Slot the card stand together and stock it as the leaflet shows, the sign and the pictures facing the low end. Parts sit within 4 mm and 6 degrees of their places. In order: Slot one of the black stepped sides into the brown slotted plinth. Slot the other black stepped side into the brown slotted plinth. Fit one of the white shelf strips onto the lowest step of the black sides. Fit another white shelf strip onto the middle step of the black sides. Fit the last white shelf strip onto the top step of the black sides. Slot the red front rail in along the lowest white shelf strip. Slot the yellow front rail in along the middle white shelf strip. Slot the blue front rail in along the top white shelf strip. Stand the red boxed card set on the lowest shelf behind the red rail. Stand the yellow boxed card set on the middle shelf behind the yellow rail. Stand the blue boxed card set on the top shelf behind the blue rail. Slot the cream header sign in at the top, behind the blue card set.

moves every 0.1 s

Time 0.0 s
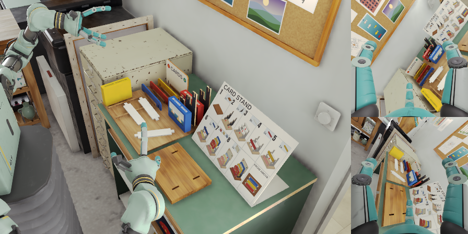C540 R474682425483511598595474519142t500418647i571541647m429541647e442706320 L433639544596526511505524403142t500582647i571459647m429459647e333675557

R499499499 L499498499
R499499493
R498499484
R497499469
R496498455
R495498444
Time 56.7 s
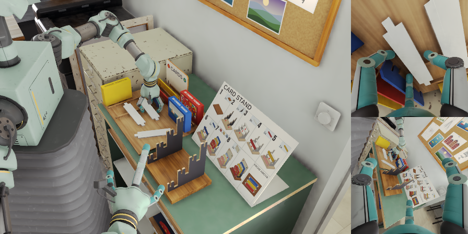C540 R479665387511512599596474492142t500418647i571541647m429541647e408687323 L473749562497600508414502448066t500541647i536479646m465479647e425653589

Lt500488500m511506500
Lt500490500i490506500m509506500
Lt500497499i497502499m503503498
Lt500492497i491507497m508507496
Lt500486495i486511494m514511493
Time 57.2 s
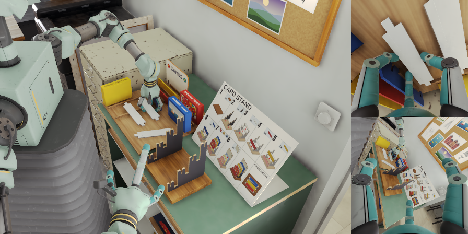C540 R479665387511511599596474492142t500418647i571541647m429541647e408687323 L473750562497600508414501448049t500535647i526483646m474483645e425653589

Lt500485495i488510495m512510495
L499499500t500481494i490511496m510511496
Lt500482495i496511498m504511498
Li498512498m502512498
hold
Li499513497m501513497
Lt500482494i500513497m500513497
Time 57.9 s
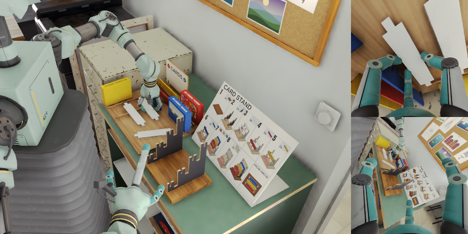C540 R479665387511512599596474492142t500418647i571541647m429541647e408687323 L473750562497600508414501448040t500535647i519485644m481485644e425653589

hold
Li501513498m499513498
L499497500
L499493500i502512499m498513499
L499489500
L499486500
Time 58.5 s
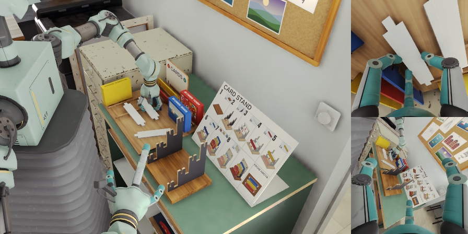C540 R479665387511512599596474492142t500418647i571541647m429541647e408687323 L473748562497600508415501448041t500536647i521486645m480486645e424652589

L499484500
L499483500
L499485500
hold
hold
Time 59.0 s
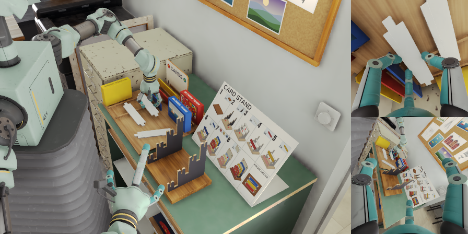C540 R479665387511512599596474492142t500418647i571541647m429541647e408687323 L473743562497600508414501448042t500537647i521486645m480486645e422650590

hold
hold
L498488497
L497476492
L493464479499500500500
L489459464
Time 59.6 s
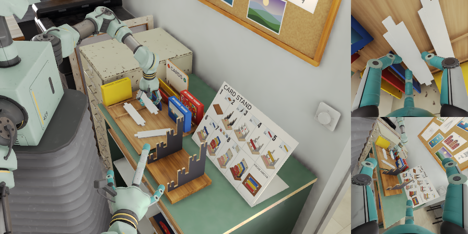C540 R479665387511512599596474492142t500418647i571541647m429541647e408687323 L472737560497600508415501448042t500537647i521486645m480486645e421648591

L488460449499500500500
L488464440499500499500
L491470434498500499500e535488484
L493474432
L495478430498500500500t500479493
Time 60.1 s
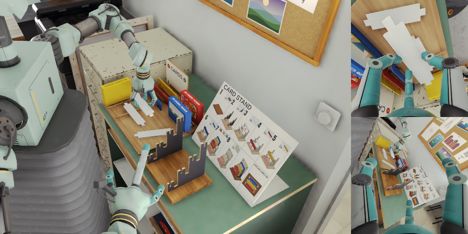C540 R479665387511512599596474492142t500418647i571541647m429541647e408687323 L468723536498600506415501448042t500537647i521486645m480486645e430644587

L498481430
L501483429498500500500
L505485428
L508487428498500499500
L512488428498500499500
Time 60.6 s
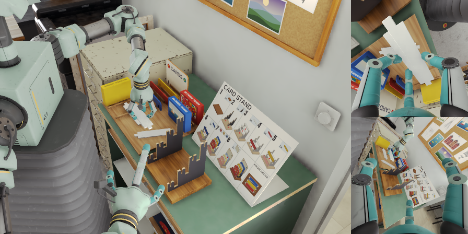C540 R479665387511511599596474492142t500418647i571541647m429541647e408687323 L470717507498600504414501448042t500537647i521486645m480486645e453639570

L515490429498500499500
L518492430498500499500
L521494431
L524496432497500499500e531503438
L528499434e526506440
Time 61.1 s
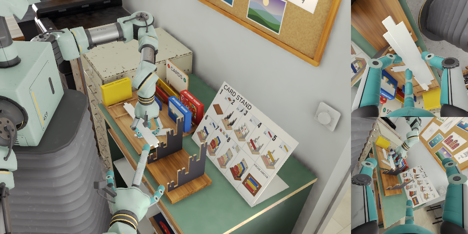C540 R479665386511511599596474492142t500418647i571541647m429541647e408687323 L478714478499600503414501448042t500537647i521486645m480486645e470636544

L530504437e522513440
L531513444498500499500
L529524453
L520538470
L510545485
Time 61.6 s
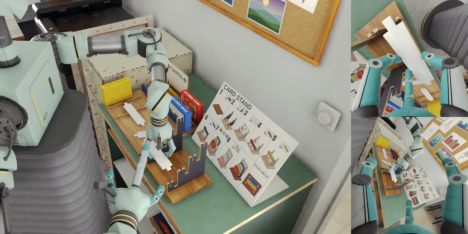C540 R479665386511511599596474492142t500418647i571541647m429541647e408687323 L490721456499600501415500448042t500537647i521486645m480486645e477643522

L503541496
L500531501
L499517502
L499508502
hold
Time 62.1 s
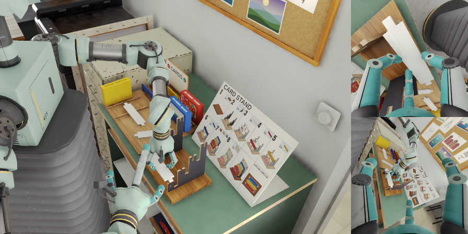C540 R479665387511511599596474492142t500418647i571541647m429541647e408687323 L491733454500600500415500448042t500537647i521486645m480486645e477652520

hold
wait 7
L499498502
hold
hold
L501501503499498503500
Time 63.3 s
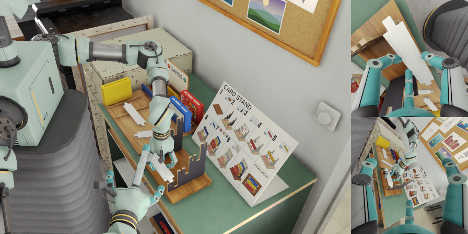C540 R479665386511511599596474492142t500418647i571541647m429541647e408687323 L491733455500600500415500448042t500537647i521486645m480486645e477652520

L504503504498496505500
L505505505498495505500
L505504505498495503500
L505502504499496501500
L505501503
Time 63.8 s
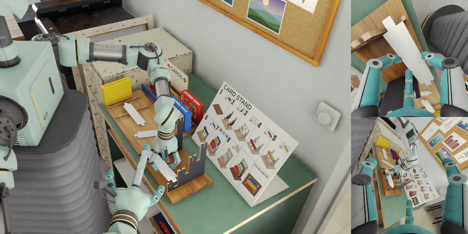C540 R479665386511511599596474492142t500418647i571541647m429541647e408687323 L493735456495600498418495443042t500537647i521486645m480486645e476654522

L505500502
L504499502
L504499503500502500500
L504498504500504500500
L504499505500505500500
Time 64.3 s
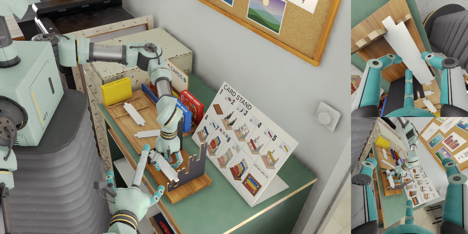C540 R479665386511511599596474492142t500418647i571541647m429541647e408687323 L495735457495600498417495445042t500537647i521486645m480486645e476655522

L503499505500506499500
L501501504
L500502503
L499503501
L499505501
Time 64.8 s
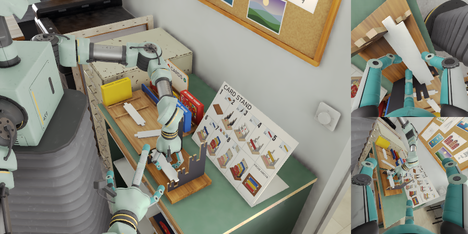C540 R479665386511511599596474492142t500418647i571541647m429541647e408687323 L496737458496600498415495448042t500537647i521486645m480486645e476656522

L499508501
L499512501
L499515501
L499517501
L499516501
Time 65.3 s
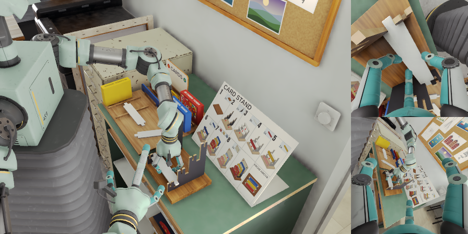C540 R479665386511511599596474492142t500418647i571541647m429541647e408687323 L496742458496600498415495448042t500537647i521486645m480486645e475659521

L499513501
L499509501
hold
L499502501
hold
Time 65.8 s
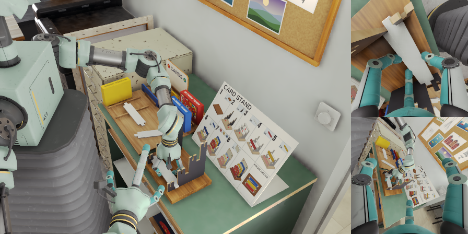C540 R479665386511511599596474492142t500418647i571541647m429541647e408687323 L496746458496600498415495448042t500537647i521486645m480486645e475662521

hold
Lt500484495i498505498m502505498
Lt500495499i500503500m500503500
Lt500501500i501500500m499500500
Lt500503500i503500500m497500500
Lt500503500i504499500m496499500
Lt500503499i505498500m495498500
Lt500507499i513494501m486494501
Lt500504500
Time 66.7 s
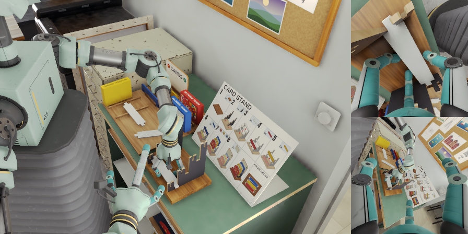C540 R479665386511511599596474492142t500418647i571541647m429541647e408687323 L496746458496600498415495448054t500543647i527483645m474483645e475662521

Lt500501500i509496501m490496501
Lt500497500
Li502500501
hold
hold
L499492501t500502500i502499500m497499500
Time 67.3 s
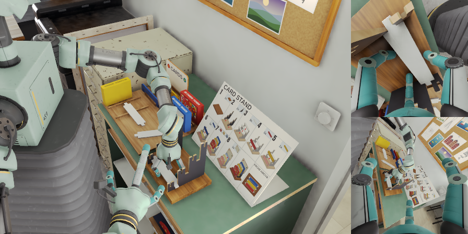C540 R479665386511511599596474492142t500418647i571541647m429541647e408687323 L496746458496600498415495448068t500542647i536479647m464479646e475662521

L498484501
L499471501i502499500
L498460501
L499446501
L497437503
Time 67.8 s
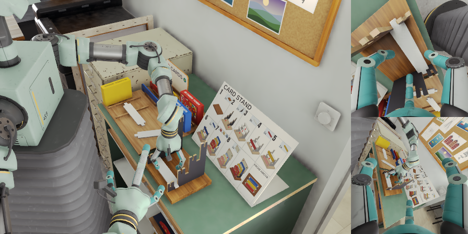C540 R479665386511511599596474492142t500418647i571541647m429541647e408687323 L496732458496600498415496448072t500544646i538478647m462478646e476654522

L488438510
Re503500500 L476447520e496463525
L463463534501500501500e491474536
L455478544
L452488552502499501500
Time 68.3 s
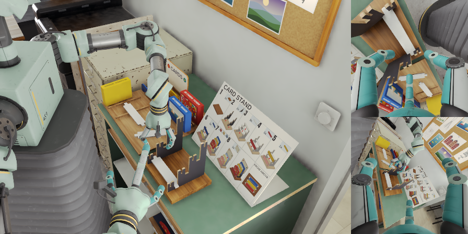C540 R479665386511511599596474492142t500418647i571541647m429541647e408687322 L485715468496600499415496448072t500544646i538478647m462478646e474639534

L452495557502499500500
L455498559502499500500
L458501561502499500500
L461503563502499500500
L464505565502499500500
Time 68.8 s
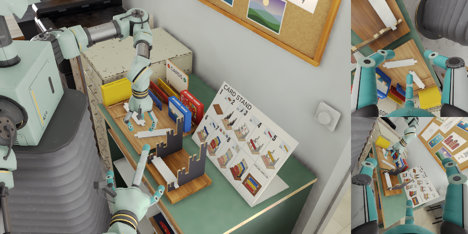C540 R479665386511511599596474492142t500418647i571541647m429541647e408687322 L468715493497600501415498447072t500544646i538478647m462478646e463637557

L467506566502499500500e452510558
L470508567502499500500
L473510568503499500500
L477511569
L481514570503499500500
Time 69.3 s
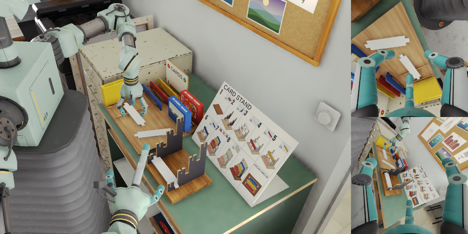C540 R479665387511511599596474492142t500418647i571541647m429541647e408687322 L457719520497600504416500446072t500544646i538478647m462478646e441641581

L484517570
L488521569502499500500
L491524567502499500500
L495528559
L498530550502500499500
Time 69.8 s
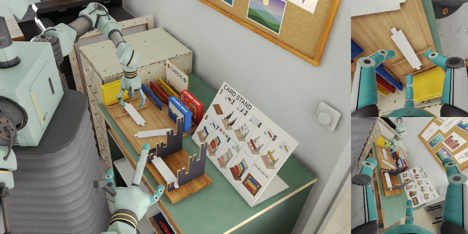C540 R478665387511512599596474492142t500418647i571541647m429541647e408687322 L454729547497600506417500445072t500544646i538478647m462478646e414646594

L500528534502500499500
L500523520
L500514509
hold
hold
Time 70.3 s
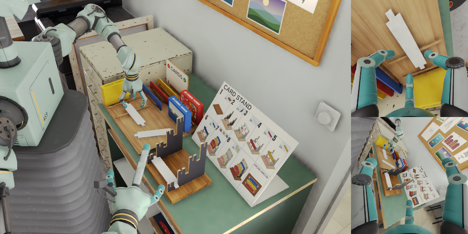C540 R479665387511511599596474492142t500418647i571541647m429541647e409687322 L454736554497600507417502445072t500544646i538478647m462478646e410647595

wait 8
L499499499
hold
hold
L499499499
hold
hold
L499506500
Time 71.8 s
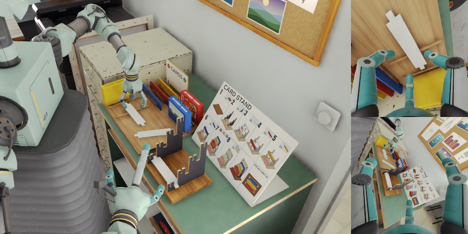C540 R479665387511512599596474492142t500418647i571541647m429541647e408687322 L454736554498600507417502445072t500544646i538478647m462478646e410648595

L499515499500499501500
L499523499
L499528499
L499527500
L499524500
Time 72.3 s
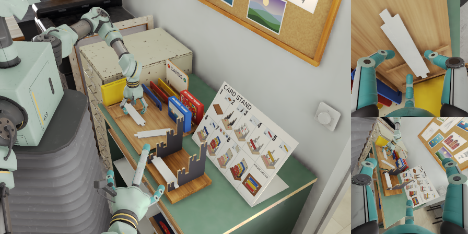C540 R479665387511512599596474492142t500418647i571541647m429541647e408687322 L454746554496600507417501444072t500544646i538478647m462478646e414650593

L498516500
L498508500
hold
hold
hold
Lt500492500i493504500m507504501
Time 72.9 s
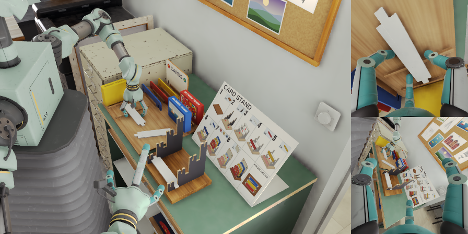C540 R479665387511512599596474492142t500418647i571541647m429541647e408687322 L454749554497600507417501444072t500544647i538478647m462478646e416652593

Lt500488500i490506500m510506501
L499499500501500500500t500488500i490506500m510506500
Lt500495500i496502500m504502500
Lt500495498i495504498m506504498
Lt500490496i489508495m511508495
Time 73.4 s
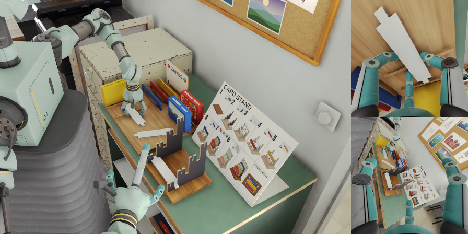C540 R479665387511512599596474492142t500418647i571541647m429541647e408687322 L454749554496600508417502444052t500535647i529482646m472482646e416652593

Lt500486495i485511493m515511493
Li488510495m511510495
Lt500482494i493511497m507510497
Lt500483495i498510499m504511498
Li500511499m503511498
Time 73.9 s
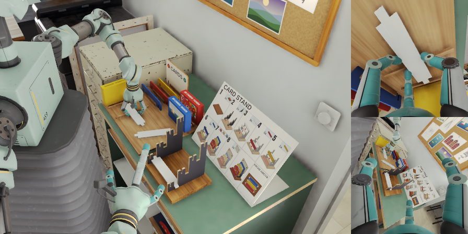C540 R479665387511512599596474492142t500418647i571541647m429541647e408687322 L454749554497600508417502444041t500535646i519484644m480484644e416652593

Li493509496m509509496
hold
hold
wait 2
L500497500e504496499
L500493500
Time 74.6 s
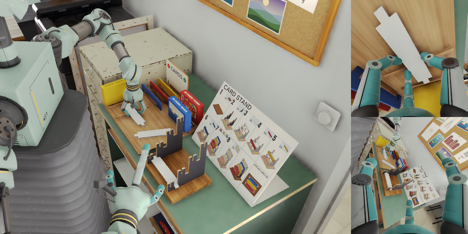C540 R479665387511512599596474492142t500418647i571541647m429541647e408687322 L454749554496600508417502444040t500535646i518484643m480484644e416652593

L500489500
L499486499
L499484500i495510497m504510497
L499483500
L499486500
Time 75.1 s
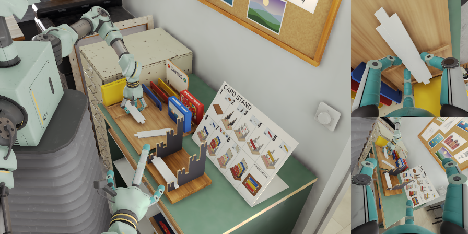C540 R479665387511511599596474492142t500418647i571541647m429541647e408687322 L454744554497600508417502444039t500535646i518484643m483484643e415649593

hold
L499495500i496511497m502510497
hold
hold
hold
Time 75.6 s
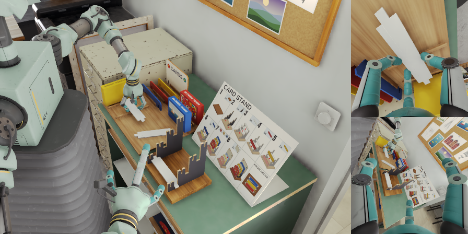C540 R479665387511512599596474492142t500418647i571541647m429541647e408687322 L454742554497600508417502444039t500535646i518484643m483485643e414649594

L499489499
L501477496
L505462487499500499500i497512497m502511498
L511453477
L516450466499501499500
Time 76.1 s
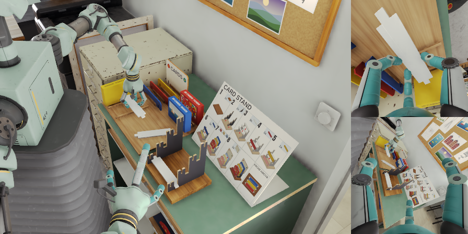C540 R479665387511512599596474492142t500418647i571541647m429541647e408687322 L455733550497600507417502444039t500535647i518484643m482485643e413646594

L522453457499501500500
L525459450499501500500
L527464446498501500500
L527468443
L528472442498501499500
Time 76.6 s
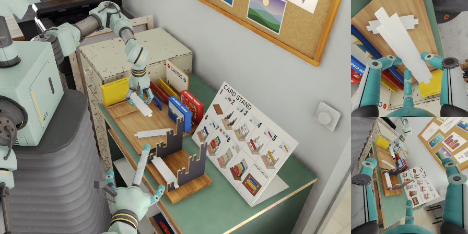C540 R479665387511512599596474492142t500418647i571541647m429541647e408687322 L466717531498600505417501445039t500536647i518484643m483485643e432641586

L528475441e558479459
L529478440498501499500
L530480439i498512498m501511498
L530482439498501500500
L530484439498501499500
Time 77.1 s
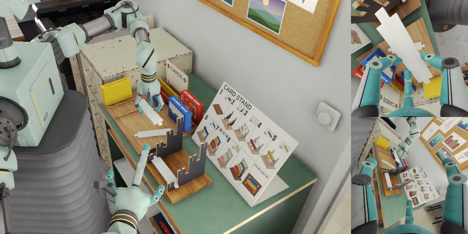C540 R479665387511511599596474492142t500418647i571541647m429541647e408687322 L478708506498600504416501446039t500536647i518485644m482485643e454633568

L530486439498501499500
L530489438498501499500
L530492438498501499500
L530495438498501499500
L529500439498501499500e527509442
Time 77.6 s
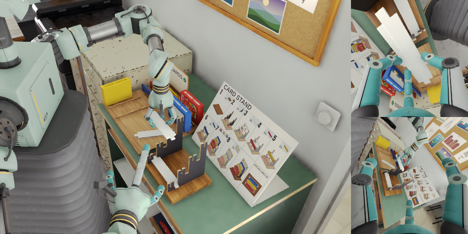C540 R479665386511511599596474492142t500418647i571541647m429541647e408687322 L491704481499600502415500447039t500536647i518485644m482485644e469629545

L526512446498501499500
L521525456i498513497m500511498
L513538473
L506543487
L501538497
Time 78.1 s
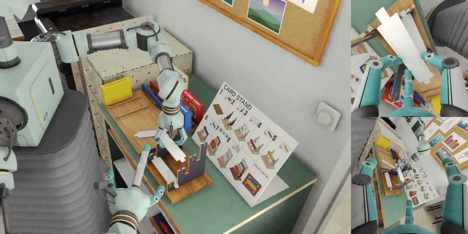C540 R479665386511511599596474492142t500418647i571541647m429541647e408687322 L499714464499600501415500448039t500536647i518485644m482486644e476638528

L499528501
L499516501
hold
hold
Li499513497m499511498
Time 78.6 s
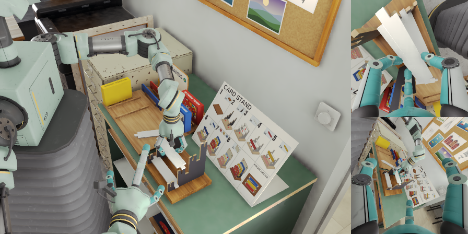C540 R479665386511511599596474492142t500418647i571541647m429541647e408687322 L499722463500600500415500448039t500536647i518485644m482486644e476644527

hold
hold
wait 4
Lm498510499
L499499502
hold
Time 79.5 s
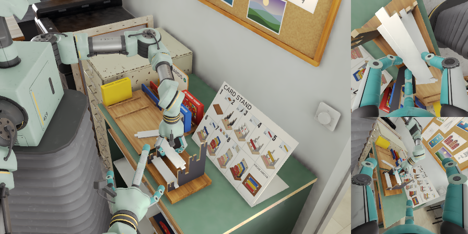C540 R479665386511511599596474492142t500418647i571541647m429541647e408687322 L499722464500600500415500448039t500536647i518485644m481486644e476644527

hold
L501501503496501502500
L503503504494502504500
L503504504494502504500
L501502503496501502500
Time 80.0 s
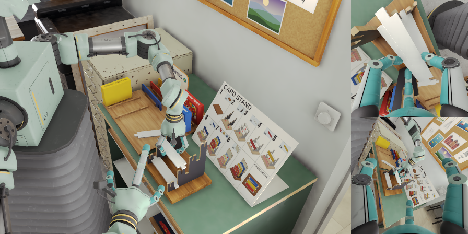C540 R479665386511511599596474492142t500418647i571541647m429541647e408687322 L500723464496600495414494449039t500536647i518485644m481486644e475646530

hold
hold
hold
hold
hold
L500499502500498500500
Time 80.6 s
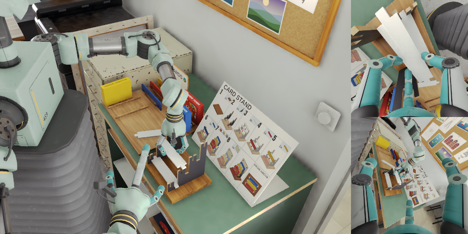C540 R479665386511511599596474492142t500418647i571541647m429541647e408687322 L500724464496600494414494449039t500536647i518485644m481486644e475647531

L500500502500496500500
L500500502501495500500
L500500502501495500500
L501500502501496500500
L503500502
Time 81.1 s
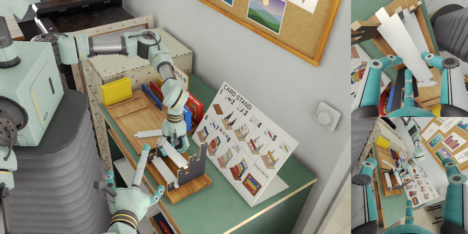C540 R479665386511511599596474492142t500418647i571541647m429541647e408687322 L501724465496600495417494444039t500536647i518485644m481486644e475647530

L505500502
L505499503
L505499503500502500500
L504499504500504500500
L504499505500506500500
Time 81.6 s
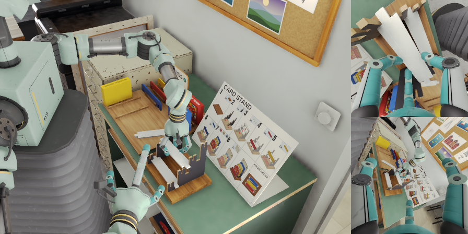C540 R479665386511511599596474492142t500418647i571541647m429541647e408687322 L503724466496600495416494446039t500536647i518485644m481486644e475647530

L503500505500506500500
L502500504
L500502503
L499503502
L499505501
